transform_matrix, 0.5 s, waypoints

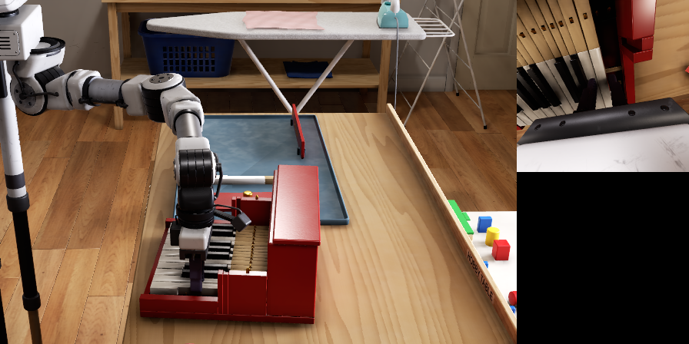R 613 -546 54, 0 1 -100, -9 -100 -1, 23. Base. Camera 654 -1842 843, 5 91 -40, 100 -5 1
matrix: 0.996 -0.094 0.002 0.613 -0.094 -0.996 0.006 -0.546 0.001 -0.006 -1.000 0.054; gripper: 0.023
base: 0.000 0.000 0.000

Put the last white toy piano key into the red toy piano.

matrix: 0.996 -0.094 0.002 0.613 -0.094 -0.996 0.006 -0.520 0.001 -0.006 -1.000 0.086; gripper: 0.020
